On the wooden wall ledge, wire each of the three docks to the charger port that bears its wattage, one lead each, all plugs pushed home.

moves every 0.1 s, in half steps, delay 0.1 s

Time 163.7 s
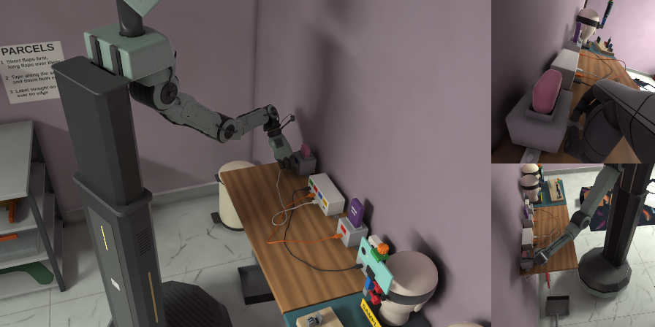C536 R563801649534594503515497401002t520540628i525567631m508554576r487551567e487726611

R500498500t499500500i499500500
Rt499499500i498501501
Rt499499500i499501500
Rt500499500i499501500
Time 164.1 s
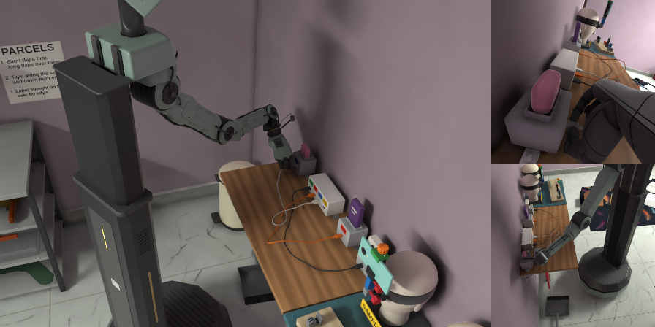C536 R563801648534594503514498401003t520539629i526568632m508554576r487551567e486727610

Rt500497500i499503499
Rt501493501i499509498m500499504r500499503
Rt501495500i498509499m500499507r500498507
Rt502499500i499505500m500500507r500498509
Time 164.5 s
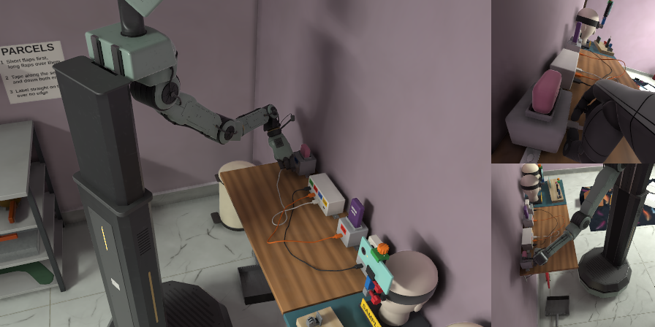C536 R563801649534594503515498401009t520535629i525572631m508553577r487551568e486727610

R498498500t501502499m500500507
R489490495t501503500i500499500m500500507r500499505
R477484491
R459484487r500500502
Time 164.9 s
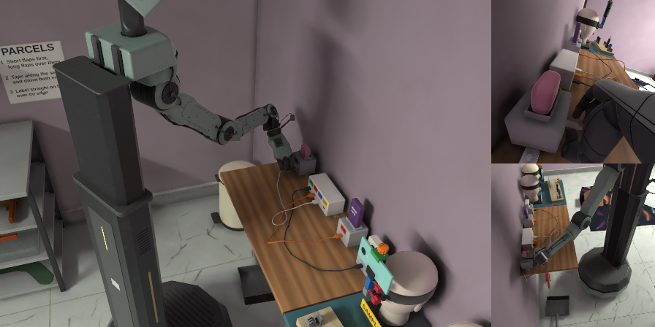C536 R562800648533594503515498401012t522534629i524577631m508553586r487549577e485728609

R452486484t500501500
R467494488m500500501r500500501
R488498497
hold
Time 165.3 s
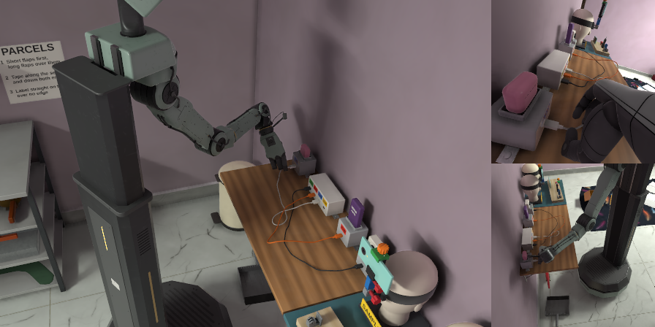C536 R554797645534594503515498401010t522536629i524577631m508553589r487548579e478736603

hold
hold
R487478494500492500500
R473454491500482500500
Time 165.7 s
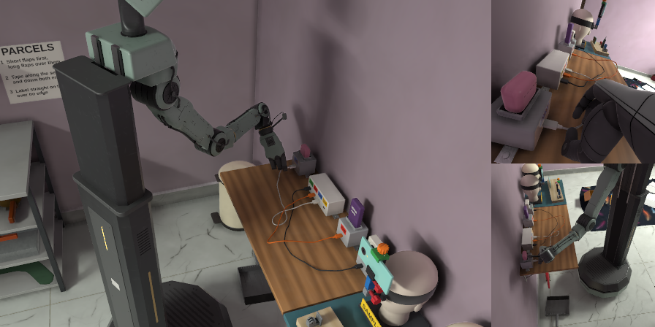C536 R554797645534594503515498401010t522536629i524577631m508553590r487548580e478736603

R465448486500478500500
R459452485500474500500
R459456485498474498500
R459460485498474498500
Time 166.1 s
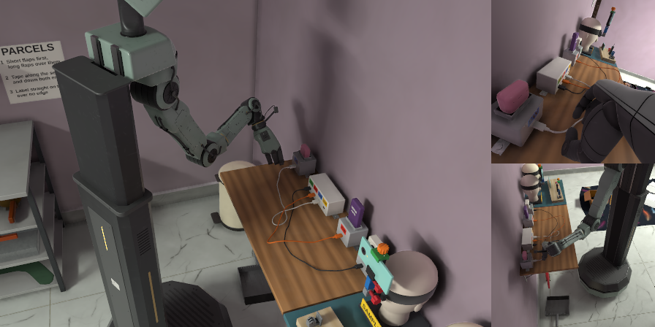C536 R548788643533594508528498404010t522536629i524577631m508553590r487548580e470744594

R465466486498478500500
R481482492
R494496497500498500500
hold
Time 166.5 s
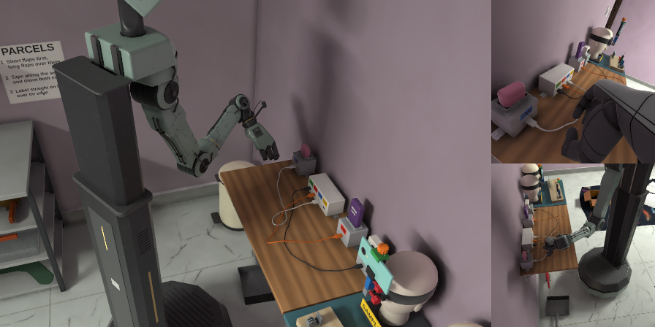C536 R540779640532594513544497410010t522536629i524577631m508553590r487548580e463748587

hold
hold
hold
hold
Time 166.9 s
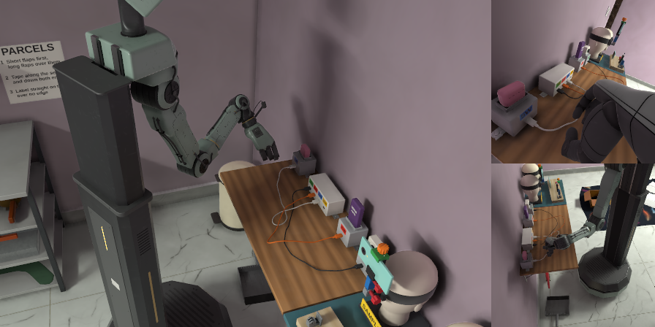C536 R540780641531594513544497410010t522536629i524577631m508553590r487548580e463748586

hold
hold
hold
hold
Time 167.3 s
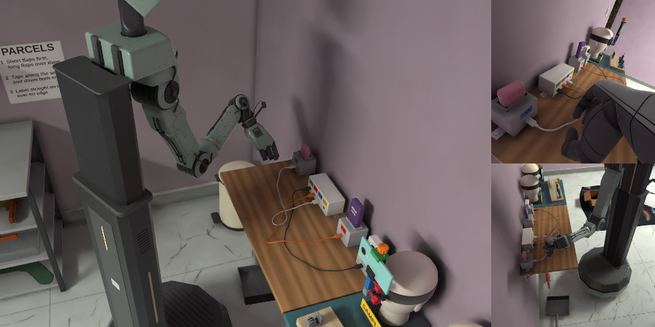C536 R540780641531594513544497410010t522536629i524577631m508553590r487548580e463748586

hold
hold
hold
hold
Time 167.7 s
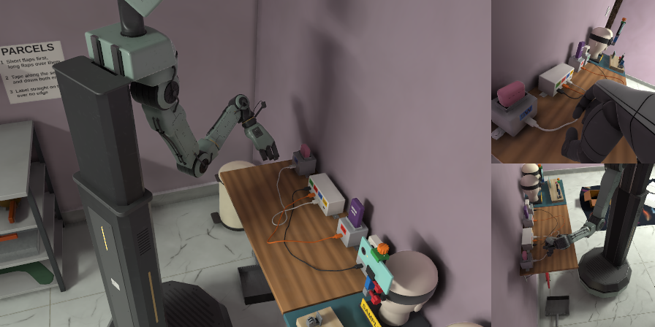C536 R540779641532594513544497410010t522536629i524577631m508553590r487548580e463748586

done
